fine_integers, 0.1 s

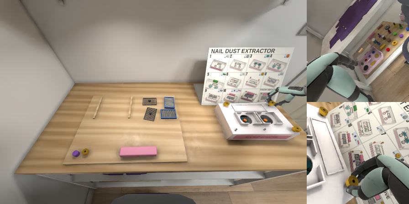R 544 -586 888, 0 1 -100, 87 50 0, 16, tips 13 24 104, 20 54 105, 5 52 105. L 70 331 469, 0 0 -100, -100 0 0, 81, tips 13 10 103, 18 -89 104, 3 -89 105. Base. Head 0 38. Camera 174 -1 1312, 66 0 -75, 0 -100 0
54430,-58636,88797,-15678,-27159,-47,1577,1342,2446,10441,2036,5399,10538,549,5167,10461,7002,33082,46944,22209,-22219,-72,8060,1271,1029,10332,1783,-8899,10428,339,-8948,10526,0,0,0,2,6621

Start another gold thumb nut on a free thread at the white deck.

54435,-58639,88471,-15667,-27164,-45,60,1568,4230,9860,1833,4208,10139,493,4607,10181,7011,33082,46925,22212,-22221,-67,8060,1269,1025,10334,1784,-8896,10429,338,-8945,10527,-6,18,-2,-5,6620
